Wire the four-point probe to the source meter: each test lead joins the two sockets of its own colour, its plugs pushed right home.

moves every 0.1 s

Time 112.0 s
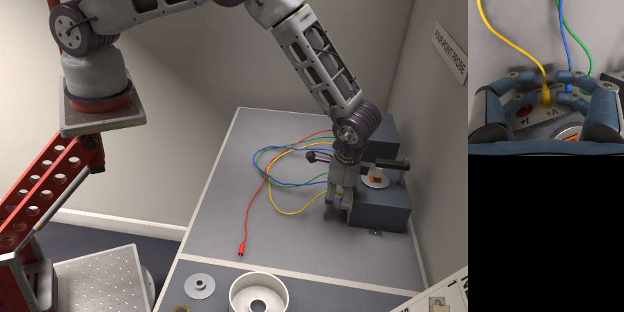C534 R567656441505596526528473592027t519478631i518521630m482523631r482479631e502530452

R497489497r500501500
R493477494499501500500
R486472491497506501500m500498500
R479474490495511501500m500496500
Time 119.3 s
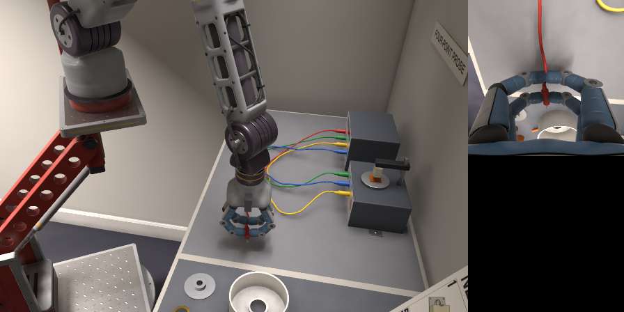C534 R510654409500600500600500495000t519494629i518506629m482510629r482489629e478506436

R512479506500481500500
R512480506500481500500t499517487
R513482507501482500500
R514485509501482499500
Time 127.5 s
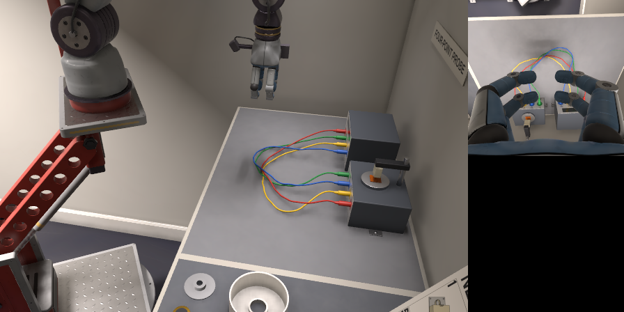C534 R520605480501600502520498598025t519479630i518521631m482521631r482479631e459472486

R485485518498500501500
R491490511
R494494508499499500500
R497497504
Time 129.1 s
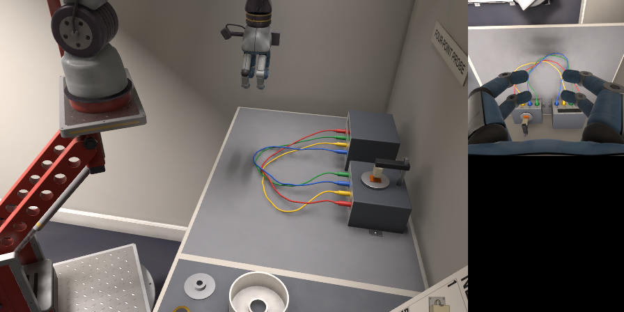C534 R515600485500600500520500598052t519466634i518534634m482534634r482466634e451468490

Rt500491512i500511512m500511512r500489512
Rt500491508i500511508m500511508r500489508
Rt500491504i500511505m500510505r500489505
Rt500490501i500510502m500510502r500490502
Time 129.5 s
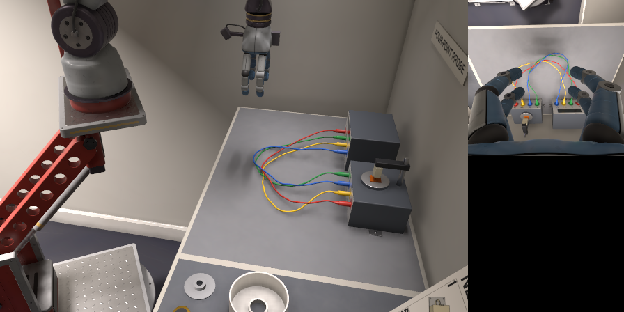C534 R515600485500600500520500598076t519455646i518547646m482547646r482453646e451468490

Rt500489500i500511501m500511501r500490501
Rt500487500i500511500m500511500r500489500
Rt500488500i500511500m500511500r500489500
Rt500489500i500511499m500511499r500488499
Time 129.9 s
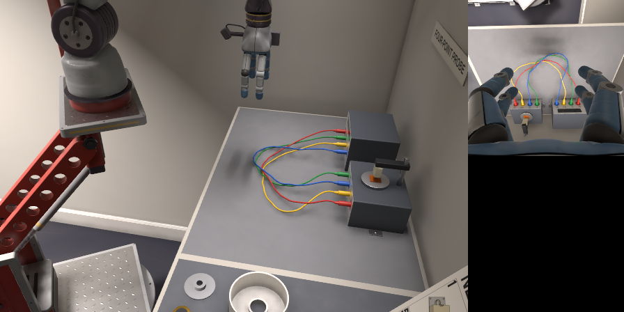C534 R515600485500600500520500598107t519438647i518562647m482562647r482438647e451468490

Rt500490500i500511500m500511500r500489500
Ri500509500m500509500r500491500
Rt500495500i500505500m500505500r500495500
hold
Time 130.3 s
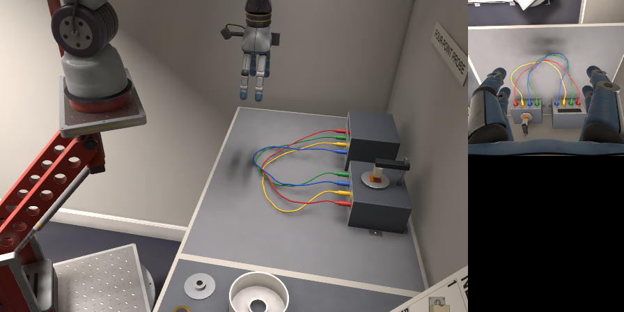C534 R515600485500600500520500598126t519428647i518574647m482573647r482426647e451468490

hold
hold
hold
hold
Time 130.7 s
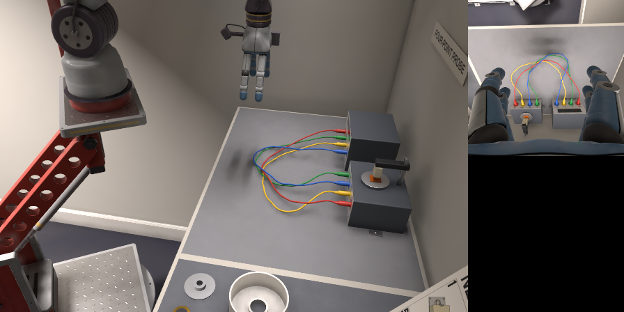C534 R515600485500600500520500598126t519426647i518574647m482574647r482426647e451468490

hold
hold
hold
hold
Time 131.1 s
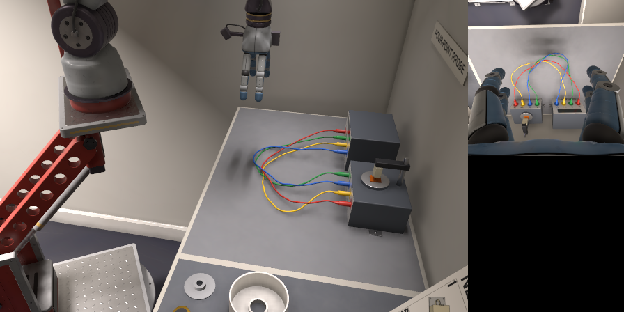C534 R515600485500600500520500598126t519426647i518574647m482574647r482426647e451468490

done
